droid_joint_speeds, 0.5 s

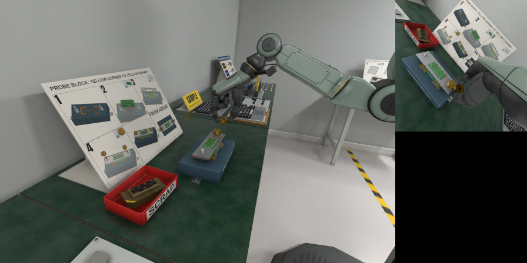R joints -8 0 116 16 -82 -25, 531 137 122, 1 -1 -100, 82 58 0, 12, tips 20 34 148, 21 78 150, 8 54 76, -13 51 68. Torso joints 729. Camera 206 703 353, 56 -72 -40, -78 -62 3

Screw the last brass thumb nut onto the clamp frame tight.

[-0.42, 0.18, -0.12, 0.12, -0.12, -0.18, 1.00, 0.000, 0.000, 0.000, 0.000, 0.000, 0.000, 0.000, 0.000, 0.000, 0.000, 0.000, 0.000, 0.000]
